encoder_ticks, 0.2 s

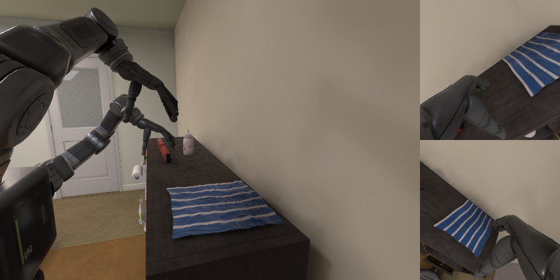R joints 150 14 -89 76 -71 101 -116, 370 -7 292, 0 0 -100, 100 0 0, 96, tips 15 -12 123, 21 106 124, 4 106 125, -13 107 122, -28 104 102. L joints 116 68 -69 116 89 -92 47, 408 285 133, 12 -8 -99, -99 4 -12, 96, tips 15 12 123, 21 -106 124, 4 -106 125, -13 -107 122, -28 -104 102. Torso joints 313. Camera 345 -585 346, 30 93 -20, 95 -31 0
3755,2204,1037,2910,1240,3197,730,96,15,-12,123,21,106,124,4,106,125,-13,107,122,-28,104,102,3373,2825,1261,3366,3056,1000,2582,96,15,12,123,21,-106,124,4,-106,125,-13,-107,122,-28,-104,102,313

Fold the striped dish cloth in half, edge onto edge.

3754,2204,1037,2911,1239,3196,731,96,15,-12,123,21,106,124,4,106,125,-13,107,122,-28,104,102,3412,2802,1218,3372,3045,1001,2582,96,15,12,123,21,-106,124,4,-106,125,-13,-107,122,-28,-104,102,313
